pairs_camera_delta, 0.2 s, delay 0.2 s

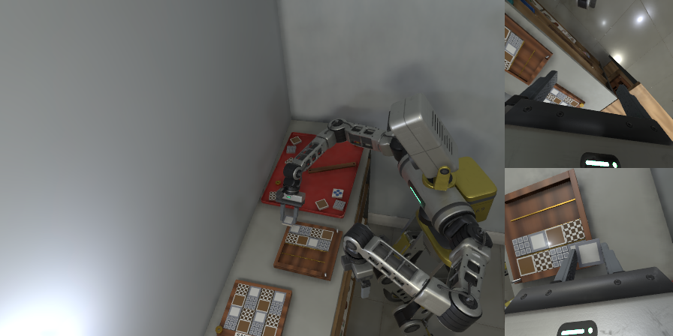R 151 211 1730, -5 95 32, -90 -18 39, 44. L 317 329 1260, 16 69 71, 19 68 -71, 110. Base. Camera 1466, -16 -69 -71

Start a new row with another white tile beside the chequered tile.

R: position x=+3 y=+72 z=-59 rotation rx=-0.9 ry=-1.9 rz=-2.0 grip=-9 | L: position x=+0 y=+0 z=+0 | base forward=+0 left=+0 turn_left=+0.0
